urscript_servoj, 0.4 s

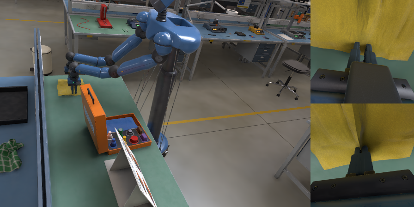R joints 6 35 64 0 -99 80, 633 -277 814, 0 0 -100, 100 7 0, 3. L joints -29 49 38 0 -88 -57, 619 -82 821, 0 0 -100, -100 -7 0, 13. Torso joints 637. Base. Camera 749 1655 1978, -37 -74 -56, -93 32 18
servoj([0.1124, 0.6081, 1.1177, 0.0017, -1.7253, 1.3929]) # right
rq_move(248) # right
servoj([-0.5046, 0.8630, 0.6686, -0.0006, -1.5294, -0.9987]) # left
rq_move(218) # left
set_torso([0.637])
set_base([0.000, 0.000, 0.0000])

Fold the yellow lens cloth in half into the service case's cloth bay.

servoj([0.1132, 0.6083, 1.1070, -0.0007, -1.7201, 1.3908]) # right
rq_move(251) # right
servoj([-0.5059, 0.8648, 0.6721, -0.0005, -1.5349, -0.9975]) # left
rq_move(106) # left
set_base([0.000, 0.000, -0.0001])
